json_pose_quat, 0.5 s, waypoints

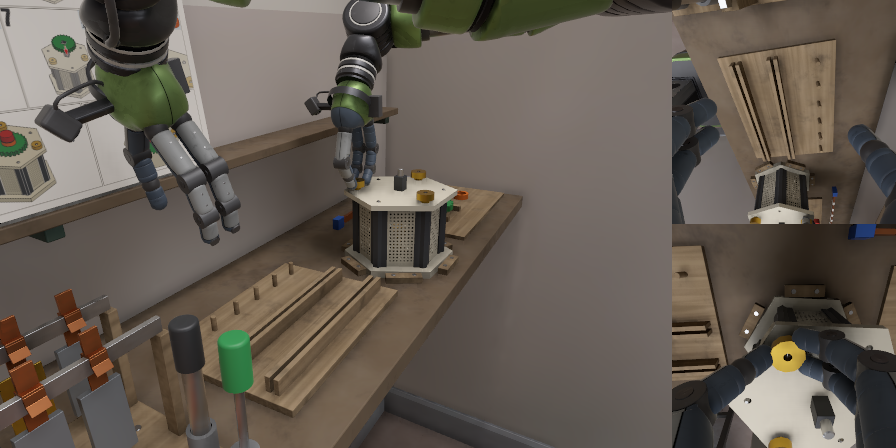R 508 51 140, 0 -4 -100, 16 -99 4, 14, tips 0 -15 144, 12 15 146, -12 17 146. L 475 402 202, -3 -21 -98, 99 -14 0, 99, tips 0 59 146, 12 -58 147, -12 -57 147. Base. Camera 102 666 351, 55 -75 -36, -81 -58 -3
{"right": {"position": [0.508, 0.051, 0.140], "rotation": [0.022, 0.996, 0.081, -0.002], "gripper": 0.014, "thumb": [0.000, -0.015, 0.144], "index": [0.012, 0.015, 0.146], "middle": [-0.012, 0.017, 0.146]}, "left": {"position": [0.475, 0.402, 0.202], "rotation": [0.069, 0.752, 0.651, -0.081], "gripper": 0.099, "thumb": [0.000, 0.059, 0.146], "index": [0.012, -0.058, 0.147], "middle": [-0.012, -0.057, 0.147]}, "base": [0.000, 0.000, 0.000]}

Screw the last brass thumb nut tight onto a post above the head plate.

{"right": {"position": [0.510, 0.049, 0.140], "rotation": [0.012, 0.906, -0.423, -0.006], "gripper": 0.000, "thumb": [0.000, 0.010, 0.131], "index": [0.012, -0.006, 0.137], "middle": [-0.012, -0.005, 0.136]}, "left": {"rotation": [0.069, 0.752, 0.651, -0.080], "gripper": 0.100, "middle": [-0.012, -0.058, 0.147]}}
